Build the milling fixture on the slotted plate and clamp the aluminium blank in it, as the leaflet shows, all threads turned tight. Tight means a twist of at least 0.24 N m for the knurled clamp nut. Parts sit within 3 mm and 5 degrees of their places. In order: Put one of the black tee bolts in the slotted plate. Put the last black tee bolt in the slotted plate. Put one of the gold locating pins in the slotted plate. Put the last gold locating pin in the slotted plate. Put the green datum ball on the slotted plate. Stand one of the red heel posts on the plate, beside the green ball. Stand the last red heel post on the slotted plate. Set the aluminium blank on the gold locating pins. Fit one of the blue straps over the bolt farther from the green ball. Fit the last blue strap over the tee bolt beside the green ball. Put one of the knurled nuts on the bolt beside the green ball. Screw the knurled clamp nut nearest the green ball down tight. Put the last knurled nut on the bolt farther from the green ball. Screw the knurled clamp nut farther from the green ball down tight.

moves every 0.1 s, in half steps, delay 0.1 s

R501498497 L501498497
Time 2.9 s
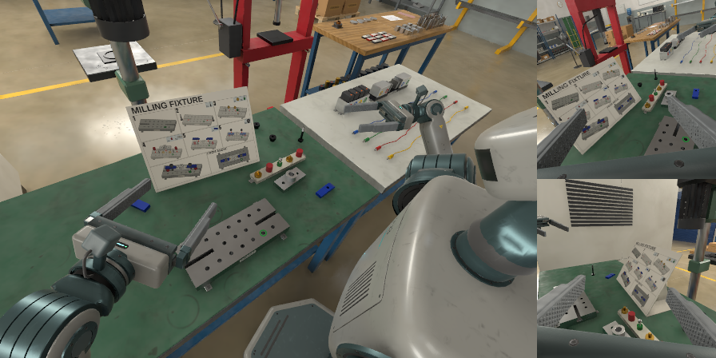C548 R583611422401512488490515598128e676653367 L470598322524531592596509472128e451645209

R501494497 L501494497
R501484497e500486500 L501484497e500486500
R501468497e500470500 L501470497e502472499
R501452497e500454500 L501452497e500454500
R501438497e502444504 L501438497e496442502
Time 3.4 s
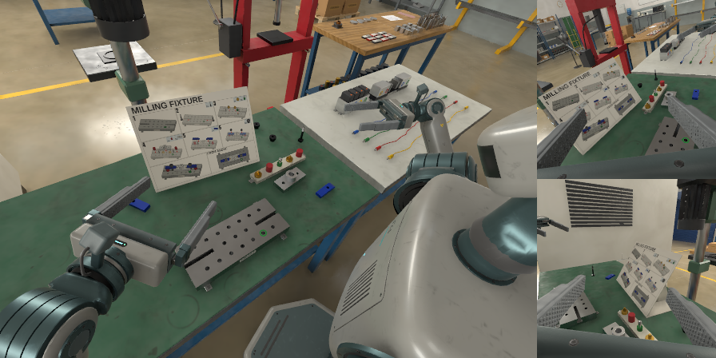C548 R583608422401511488490515598128e676649367 L470595322524531592596509472128e451641209

R501432497e501440506 L501432497e494436505
R501434497e500440504 L501436497e497440503
R501436497e501440502 L501438497e498442501
R501440497e500442500 L501440497e500444500
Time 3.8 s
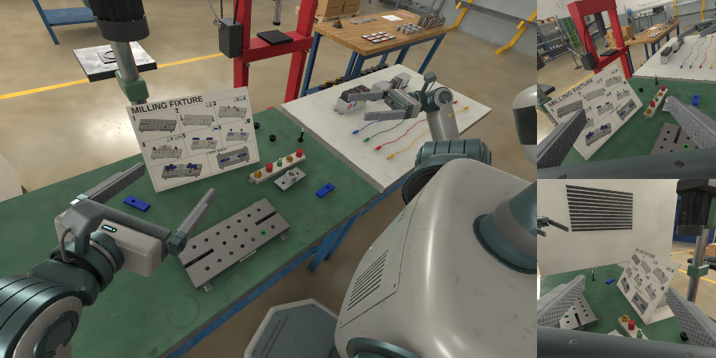C548 R583597422401512488490515598128e676639368 L470585322524531592596509472128e450631210

R501440497e501442502 L503440497e500442500
R501442497e500444500 L503444497e502446499
R501440497e500444500 L501442497e500444500
R501442497e500444500 L501442497e500444500
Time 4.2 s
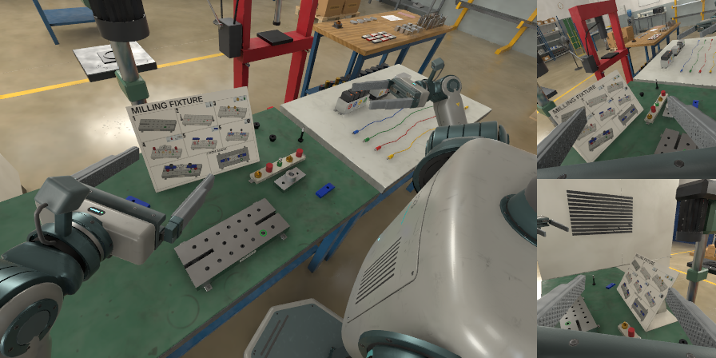C548 R583588422401512488490515598128e676630368 L470576322524531592596509472128e450622210

R501442497e500444500 L501442497e500444500
R500448496e499448498 L500448496e504448498
R501458497e497454493 L500458496e508458494
R501474497e497470495 L500474496
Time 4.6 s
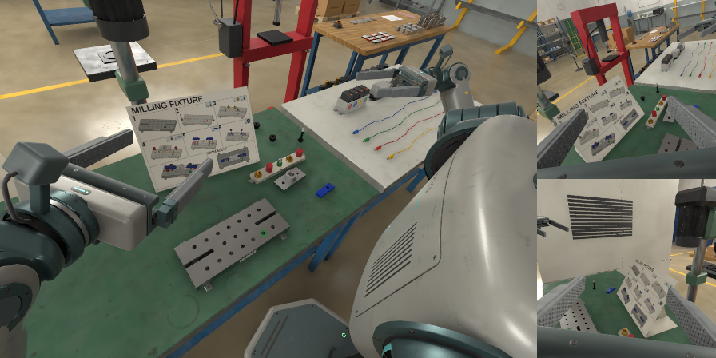C548 R583579422401512488490515598128e676621367 L470567322524531592596509472128e451613210

hold
hold
R501496497
hold
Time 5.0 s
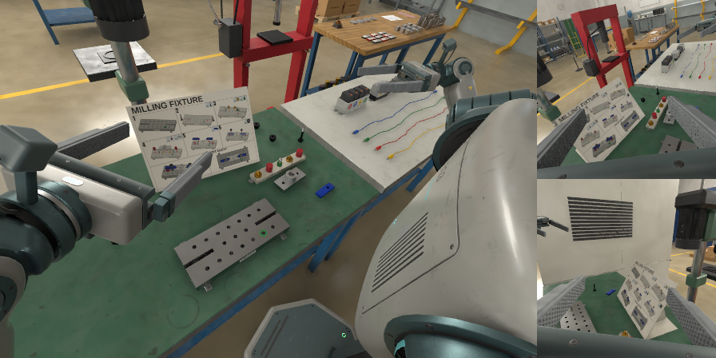C548 R583577422401512488490515598128e676619367 L470565322524531592596509472128e451612209

hold
L491514500498496501496
L477534502496492500488
L457562507494486501500
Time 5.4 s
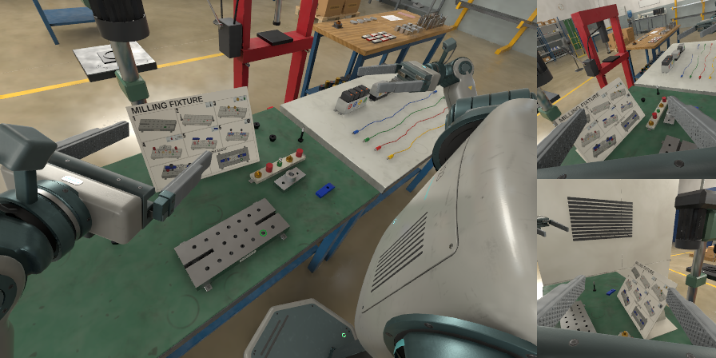C548 R583577422401512488490515598128e676619367 L469566323523531592596509473116e452612208

L441584510491480500490
L429604513488476499500
L421614515487474500490
L416622514484472499500
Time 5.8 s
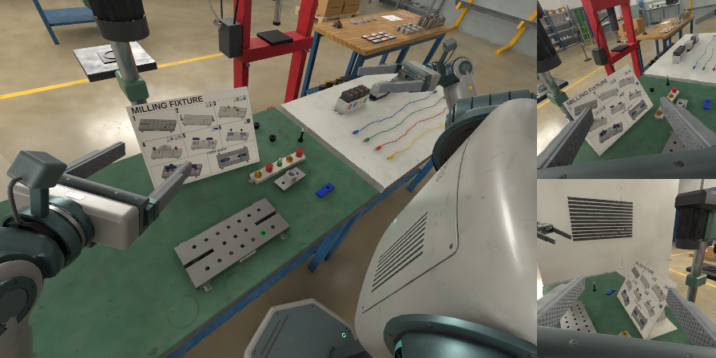C548 R583577422401512488490515598128e676619367 L459580325513536592598507483096e458618205

L414624513484472499491
L414626513484470499500
L414626513484470499490
L414626513485470496500
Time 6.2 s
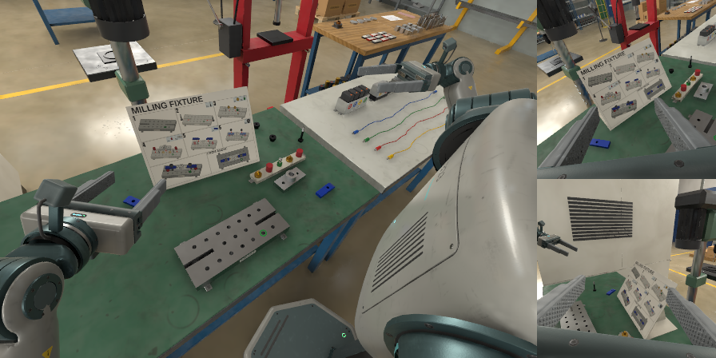C548 R583577422401512488490515598128e676619367 L445600328500544590600505498077e464625203

L414626513485472496490
L414624513485472496500
L414626513485472496490
L415624511484470494500
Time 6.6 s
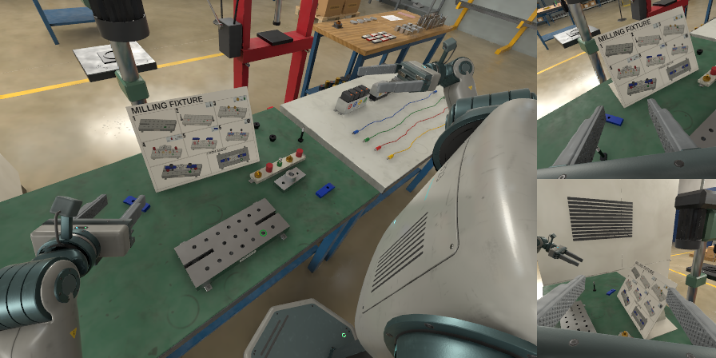C548 R583577422401512488490515598128e676619367 L431621330487551585599503513057e469630206

L415624513486470493492e527532545
L419620511486472493500e524530548
L424612511489474494494
L434598509489478494500
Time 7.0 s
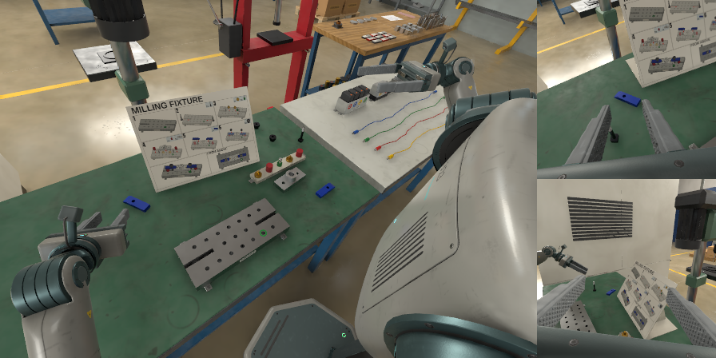C548 R583577422401512488490515598128e676619367 L417642333477559578596501528043e473635213

L443582506491480495497
L456564505492484497500
L466548503495488498500
L478528501497492499500
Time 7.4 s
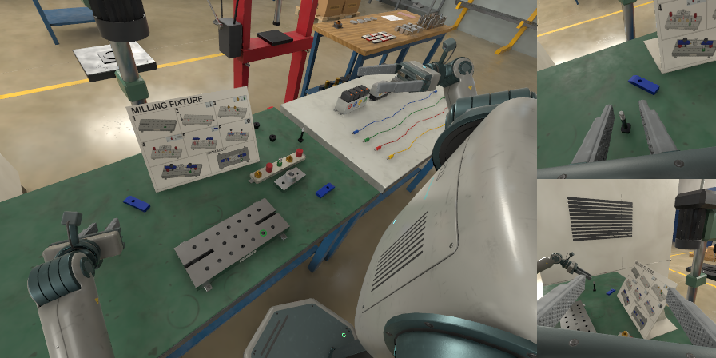C548 R583577422401512488490515598128e676619367 L408655334471563572593500538040e474636219

hold
hold
hold
L501498497
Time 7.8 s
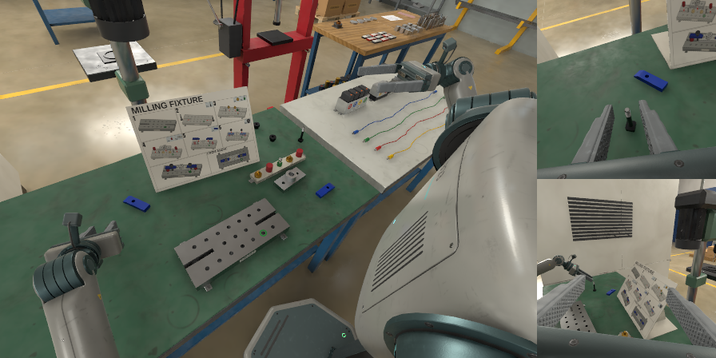C548 R583577422401512488490515598128e676619367 L406658335469564570592500540040e474637220

hold
hold
hold
L500496496
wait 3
L500512500500500500496
L498528505500500500489
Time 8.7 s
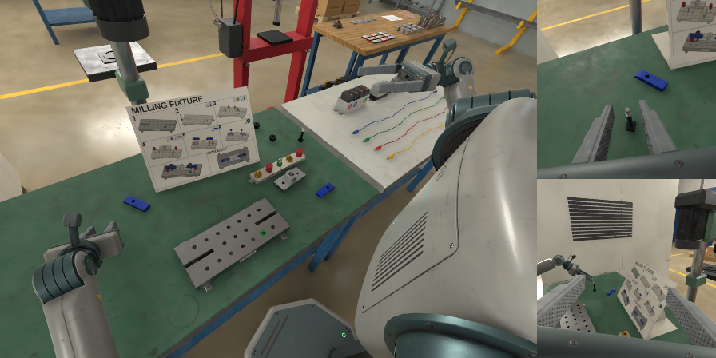C548 R583577422401512488490515598128e676619367 L406658334469564570592500540036e474637220

L496548511
L495558513499500498494
L493560514
L495556513500500500495
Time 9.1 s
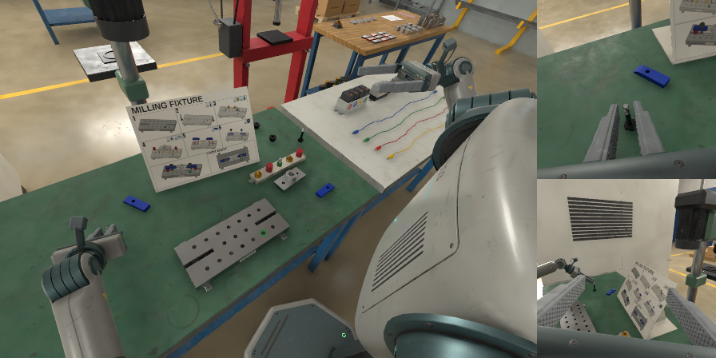C548 R583577422401512488490515598128e676619367 L405667337470564570592500540023e475638222

L496546511
L496536506
L498522501
L500512500
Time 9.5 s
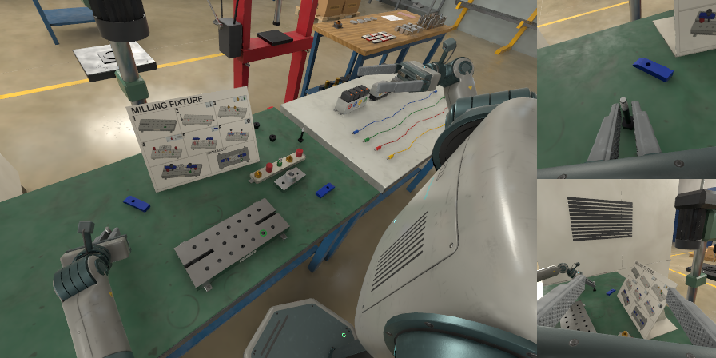C548 R583577422401512488490515598128e676619367 L404674339469564570592500540018e477639224

hold
hold
hold
L500498496500500500482
hold
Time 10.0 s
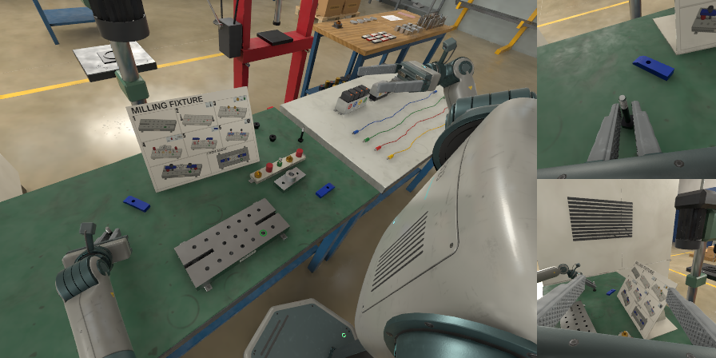C548 R583577422401512488490515598128e676619367 L404674339469564570592500540018e477639224

hold
L499498498
hold
hold
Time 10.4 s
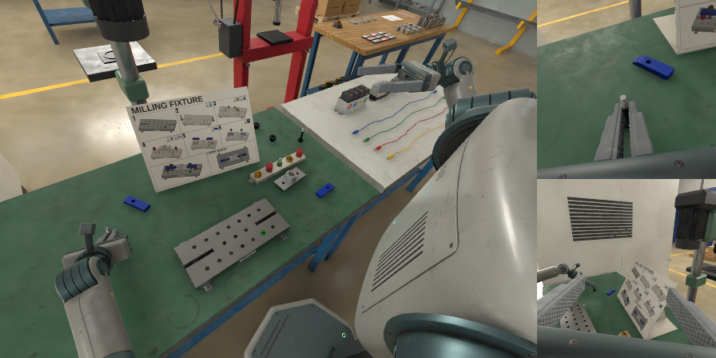C548 R583577422401512488490515598128e676619367 L404674339469564570592500540008e477639224

hold
L505480497
L513464500500502500500
L544454509500508500500
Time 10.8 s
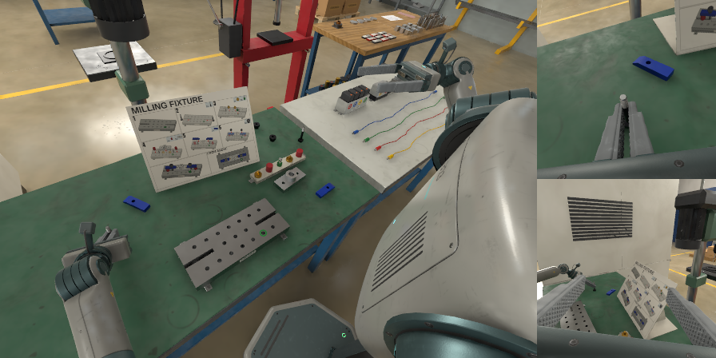C548 R583577422401512488490515598128e676619367 L405672339469564570592500540005e477639224

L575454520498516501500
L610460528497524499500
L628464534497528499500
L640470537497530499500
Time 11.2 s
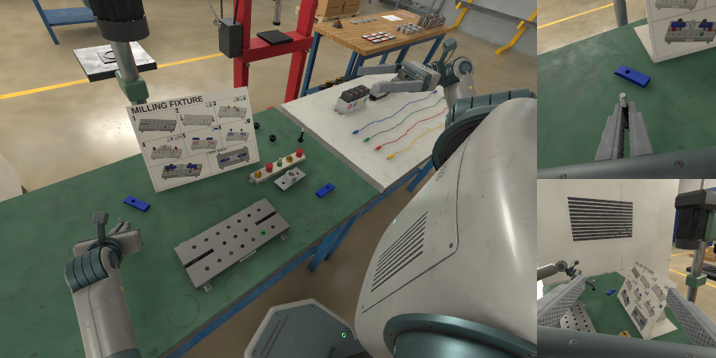C548 R583577422401511488490515598128e676619367 L420666343477565572595500530009e477639223

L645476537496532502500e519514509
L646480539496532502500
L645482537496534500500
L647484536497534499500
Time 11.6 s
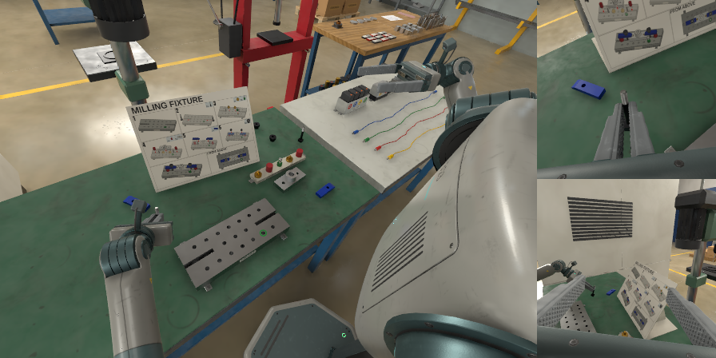C548 R583577422401511488490515598128e676619367 L443662350489567573599502513000e481642225

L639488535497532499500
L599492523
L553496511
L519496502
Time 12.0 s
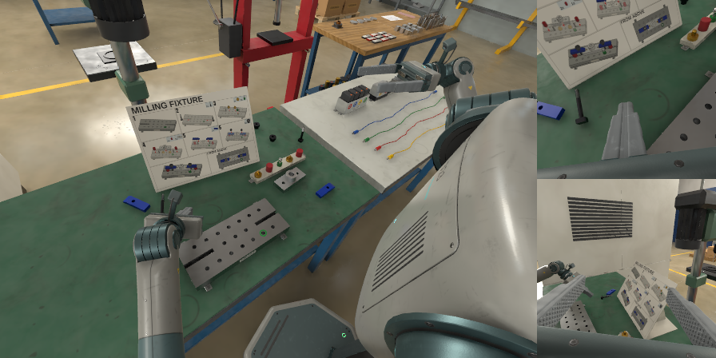C548 R583577422401511488490515598128e676619367 L461661354499568573600502499000e483643227

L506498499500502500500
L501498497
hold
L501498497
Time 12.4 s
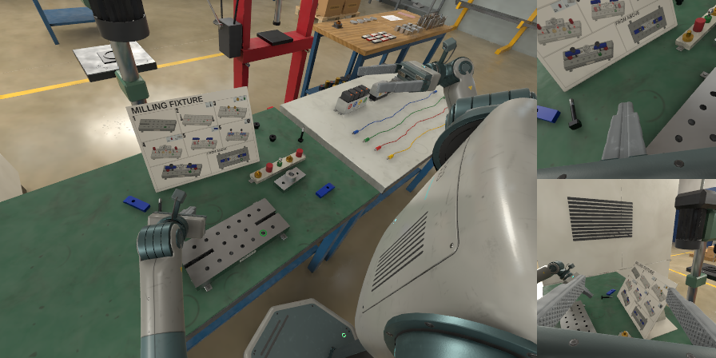C548 R583577422401512488490515598128e676619367 L461661355500568573600502498000e483643228

L497498499498498501510
L488502503491496500507
L473506508482492499506
L456512514471488498500
L443516520462486498504
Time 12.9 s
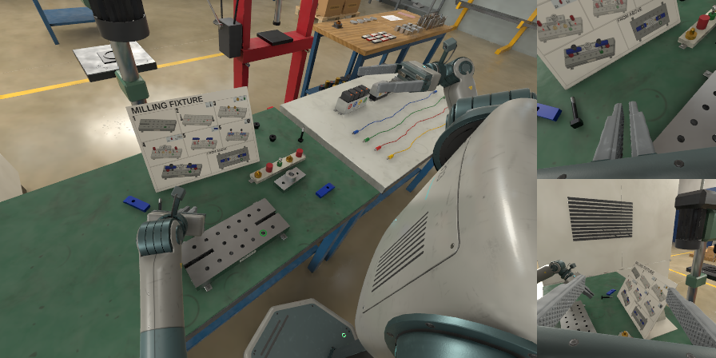C548 R583577422401512488490515598128e676619367 L459662356498572569600502501010e480641233

L438518522454484497500
L435518521452482496509
L437516520452482496500
L437514520453482493505
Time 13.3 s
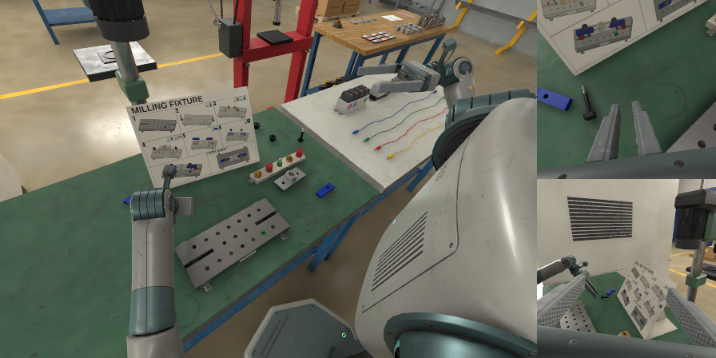C548 R583577422401512488490515598128e676619367 L449665360495587549600501509019e471633251

L439514520453482493500e450414616
L439512520452482491505e450400616
L438512518454482491500e453386617
L440508517456484491503e468386623
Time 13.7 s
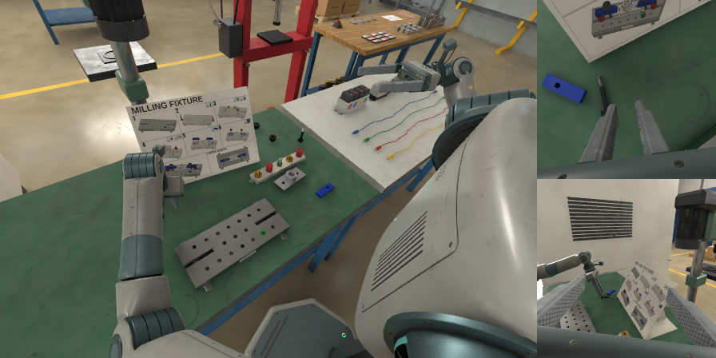C548 R583577422401512488490515598128e676619367 L438668363496597523598500519029e463618270

L449506513464486493500
L462504509471488494500
L478500504
hold
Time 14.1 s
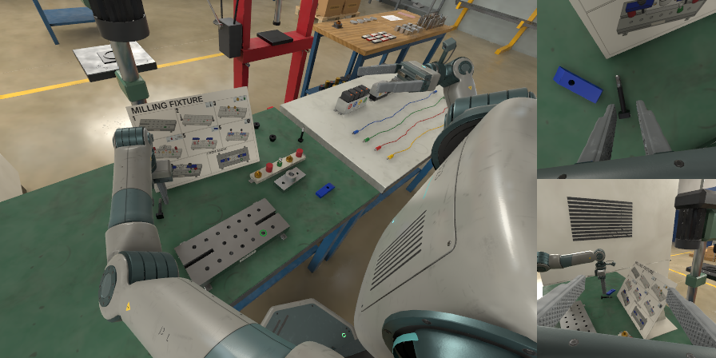C548 R583577422401512488490515598128e676619367 L430670366500600502596500527032e462604286

L497498497
L498498496500500500500
hold
hold
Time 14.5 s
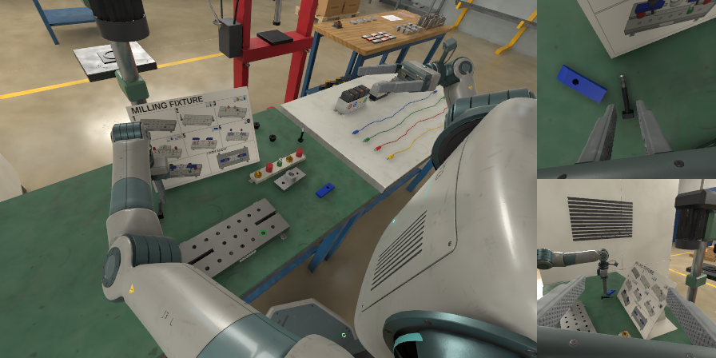C548 R583577422401512488490515598128e676619367 L429670366500600500596500528032e462603287

L501502497
L503516497
L502532495
L502548495
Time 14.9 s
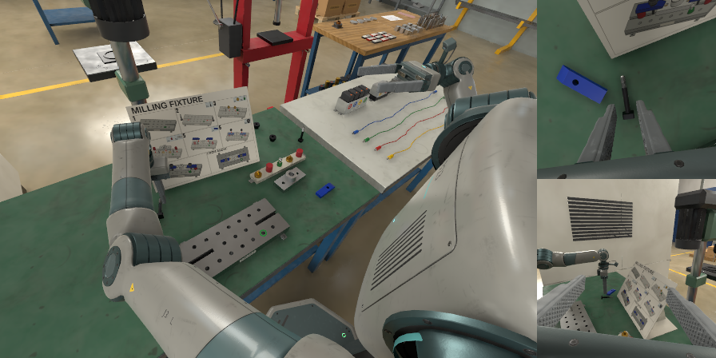C548 R583577422401511488490515598128e676619367 L429671366500600500596500528032e463604287

L500554496
L501550497
L501540497
L503526497
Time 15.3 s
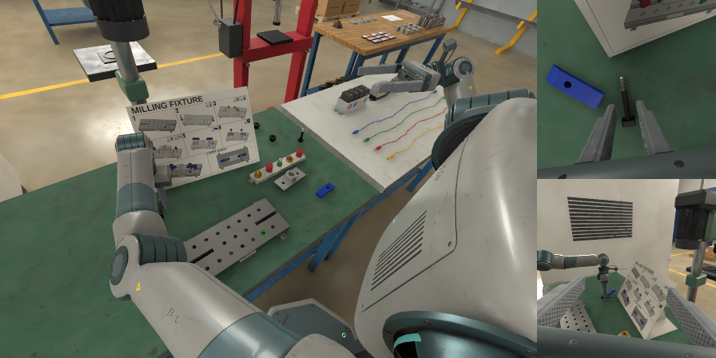C548 R583577422401512488490515598128e676619367 L429680366500600500596500528032e465605289

L501514497
hold
hold
hold
